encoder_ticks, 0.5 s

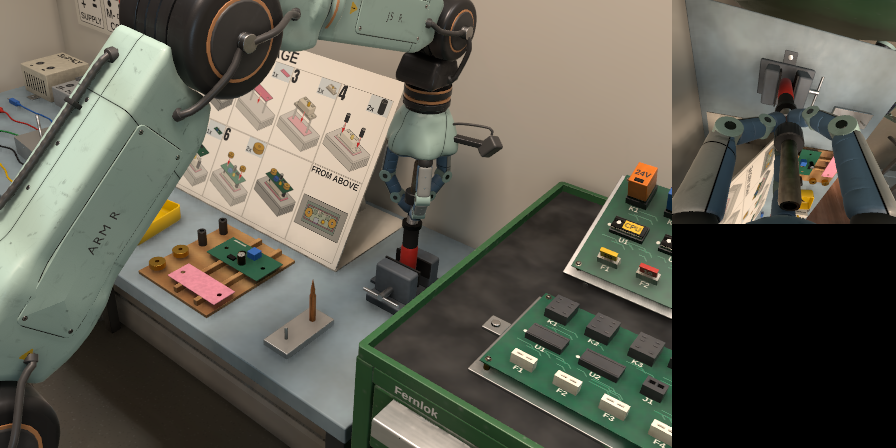R joints -12 27 69 -2 73 -164, 552 113 149, -1 0 -100, -100 7 1, 3, tips 0 -7 143, 11 6 144, -8 3 143. Torso joints 152. Base. Camera -31 -481 641, 51 67 -54, 81 -59 3
1914,2356,2839,2023,2875,184,3,0,-7,143,11,6,144,-8,3,143,152,0,0,2048

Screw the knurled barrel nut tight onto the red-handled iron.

1911,2360,2830,2023,2880,186,0,0,0,139,-3,-2,136,4,0,136,152,0,0,2048
